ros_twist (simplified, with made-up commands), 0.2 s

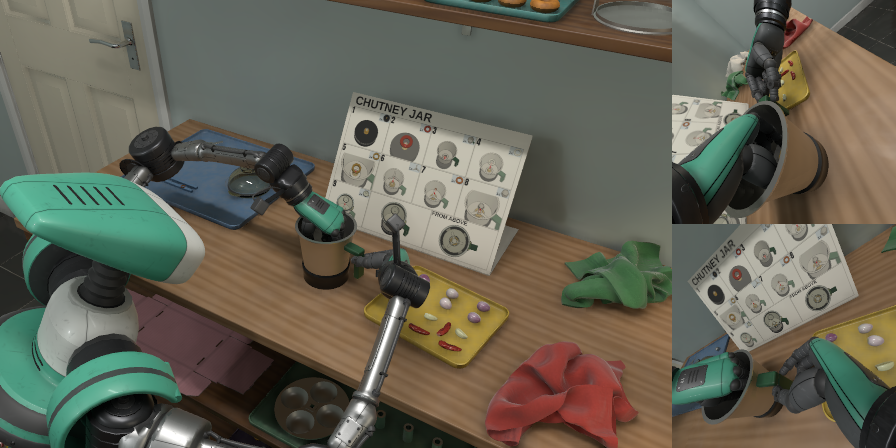R 637 -36 94, -35 85 -41, 93 25 -28, 9, tips 15 30 124, 15 63 125, 6 45 63, -10 43 56, -22 42 51. L 598 52 56, 8 5 -100, -64 76 -1, 18, tips 14 -24 124, 15 -68 126, 7 -45 63, -10 -43 56, -22 -42 51. Base. Camera 160 -889 878, 36 73 -58, 90 -44 0

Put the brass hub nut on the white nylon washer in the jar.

right_twist: {linear: {x: 0.000, y: 0.000, z: 0.000}, angular: {x: 0.00, y: 0.00, z: 0.00}}
right_gripper: {position: 0.000}
right_thumb: {thumb_x: 0.000, thumb_y: 0.000, thumb_z: 0.000}
right_index: {index_x: 0.000, index_y: 0.000, index_z: 0.000}
right_middle: {middle_x: 0.000, middle_y: 0.000, middle_z: 0.000}
right_ring: {ring_x: 0.000, ring_y: 0.000, ring_z: 0.000}
right_little: {little_x: 0.000, little_y: 0.000, little_z: 0.000}
left_twist: {linear: {x: -0.005, y: 0.000, z: 0.004}, angular: {x: -0.02, y: 0.00, z: -1.43}}
left_gripper: {position: 0.002}
left_thumb: {thumb_x: 0.000, thumb_y: 0.000, thumb_z: 0.000}
left_index: {index_x: 0.000, index_y: 0.000, index_z: 0.000}
left_middle: {middle_x: 0.000, middle_y: 0.000, middle_z: 0.000}
left_ring: {ring_x: 0.000, ring_y: 0.000, ring_z: 0.000}
left_little: {little_x: 0.000, little_y: 0.000, little_z: 0.000}
cmd_vel: {linear: {x: 0.000, y: 0.000}, angular: {z: 0.00}}
